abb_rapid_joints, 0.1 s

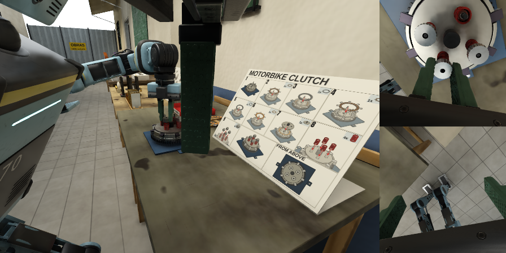R joints 160 65 -92 111 -61 114 -107, 399 -338 252, 0 0 -100, -35 -94 0, 110. L joints 135 50 -90 119 103 -96 134, 441 216 101, -1 0 -100, 91 -43 -1, 22. Torso joints 337. Base. Camera 389 -398 307, 21 91 -36, 98 -22 1
T_ROB_R: MoveAbsJ [160.2,64.7,-91.8,111.1,-61.3,113.9,-107.0], vmax, fine, tool0;
T_ROB_R: g_MoveTo 110.0;
T_ROB_L: MoveAbsJ [135.5,50.5,-89.5,118.5,103.3,-95.6,133.6], vmax, fine, tool0;
T_ROB_L: g_MoveTo 22.2;
Set_torso [336.6];
Set_base [0.0,0.0,0.0];

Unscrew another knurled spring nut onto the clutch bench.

T_ROB_R: MoveAbsJ [160.2,64.6,-91.7,111.0,-61.2,113.9,-106.9], vmax, fine, tool0;
T_ROB_L: MoveAbsJ [136.2,50.4,-90.0,118.6,103.6,-95.5,154.8], vmax, fine, tool0;
T_ROB_L: g_MoveTo 10.2;
